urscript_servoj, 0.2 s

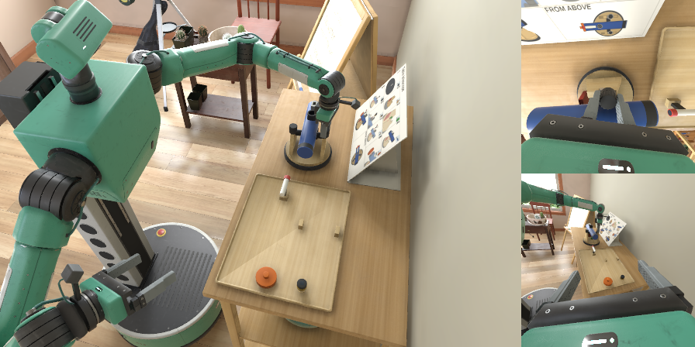R joints -12 52 54 130 -54 81 -52, 369 -372 407, 45 84 -30, 87 -34 35, 110. L joints 74 53 -75 83 80 -91 -165, 654 390 145, 0 0 -100, -25 -97 0, 29. Torso joints 639. Base. Camera 690 -663 1100, -18 63 -75, 97 23 -4
servoj([-0.2164, 0.9118, 0.9392, 2.2683, -0.9487, 1.4066, -0.9111]) # right
rq_move(0) # right
servoj([1.2895, 0.9183, -1.3105, 1.4563, 1.4009, -1.5813, -2.8793]) # left
rq_move(187) # left
set_torso([0.639])
set_base([0.000, 0.000, 0.0000])

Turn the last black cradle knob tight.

servoj([1.2897, 0.9175, -1.3105, 1.4557, 1.4009, -1.5822, -2.8791]) # left
rq_move(152) # left
